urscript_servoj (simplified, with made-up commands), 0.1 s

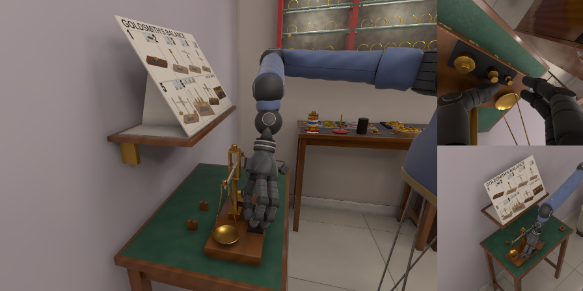R joints 97 34 -102 125 -52 -8 63, 624 66 69, 13 47 -88, -45 81 37, 43, tips 0 -33 172, 15 33 178, -15 32 178. Torso joints 605. Base. Camera 616 604 462, 17 -93 -33, -99 -16 -4
servoj([1.6923, 0.5899, -1.7877, 2.1847, -0.9059, -0.1417, 1.1056])
rq_move(184)
set_thumb([0.000, -0.033, 0.172])
set_index([0.015, 0.033, 0.178])
set_middle([-0.015, 0.032, 0.178])
set_torso([0.605])
set_base([0.000, 0.000, 0.0000])

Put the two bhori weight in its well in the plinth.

servoj([1.6857, 0.5924, -1.7908, 2.1811, -0.9019, -0.1428, 1.0988])
rq_move(149)
set_thumb([0.000, -0.052, 0.176])
set_middle([-0.015, 0.033, 0.178])
set_base([0.000, 0.000, -0.0004])
